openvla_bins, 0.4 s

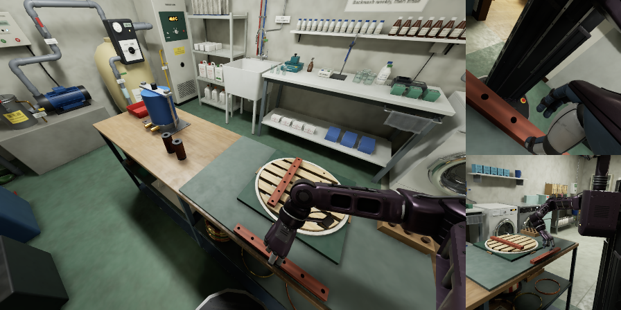R 131 282 449, 0 73 68, -60 55 -58, 36, tips 13 15 105, 20 63 105, 5 64 106, -8 34 55, -18 32 50. Base. Head 6 43. Camera 581, 0 -73 -68

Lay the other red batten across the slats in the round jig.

128 130 130 128 128 128 115 128 128 128 128 128 128 128 128 128 128 128 128 128 128 128 128 128 128 128 128
